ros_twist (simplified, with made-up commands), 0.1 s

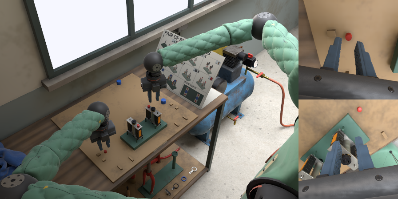R 756 -204 156, 0 0 -100, -54 -84 0, 24. L 783 96 60, 0 0 -100, -33 -94 0, 24. Camera 85 551 1050, 51 -55 -66, -74 -67 -1

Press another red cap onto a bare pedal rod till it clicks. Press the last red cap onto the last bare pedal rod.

right_twist: {linear: {x: 0.005, y: -0.128, z: -0.164}, angular: {x: 0.08, y: 0.05, z: -0.04}}
right_gripper: {position: 0.024}
left_twist: {linear: {x: 0.000, y: 0.000, z: 0.000}, angular: {x: 0.00, y: 0.00, z: 0.00}}
left_gripper: {position: 0.024}
